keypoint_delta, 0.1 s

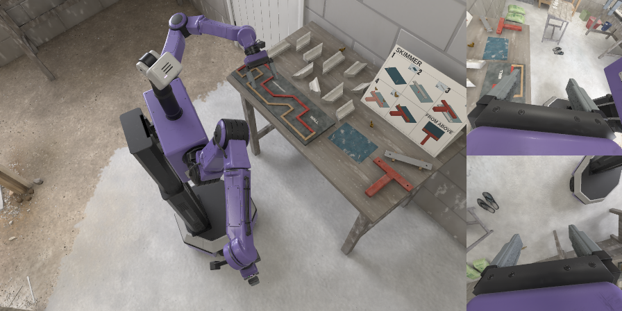R -118 1152 223, 0 100 0, -39 0 92, 94. L -28 1143 990, 31 52 -79, -91 -8 -41, 94. Base. Camera 2266, -13 87 48, 99 14 0

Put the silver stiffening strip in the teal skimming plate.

R500500500500499501500499501 L499500501501500501501500501 B501500467
